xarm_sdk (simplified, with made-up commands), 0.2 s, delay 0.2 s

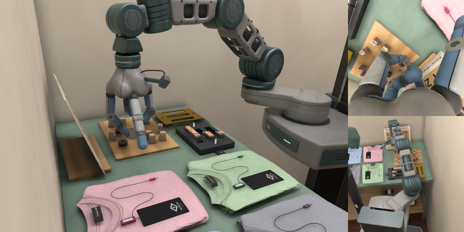R 640 98 77, -1 -1 -100, 99 16 -1, 13, tips 0 -16 157, 126 0 136, 0 16 158, 23 0 98. Base. Camera 650 702 353, -18 -91 -37, -98 19 2
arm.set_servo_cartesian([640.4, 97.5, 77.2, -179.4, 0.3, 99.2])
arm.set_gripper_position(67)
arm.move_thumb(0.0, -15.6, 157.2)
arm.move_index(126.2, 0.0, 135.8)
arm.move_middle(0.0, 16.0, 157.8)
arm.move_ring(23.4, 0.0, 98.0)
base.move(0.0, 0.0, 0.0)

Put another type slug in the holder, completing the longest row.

arm.set_servo_cartesian([553.7, 96.0, 83.2, -176.3, 2.2, 101.2])
arm.set_gripper_position(0)
arm.move_thumb(0.0, -13.5, 156.1)
arm.move_index(126.3, 0.0, 135.7)
arm.move_middle(0.0, 11.4, 155.9)
arm.move_ring(23.3, 0.0, 97.9)
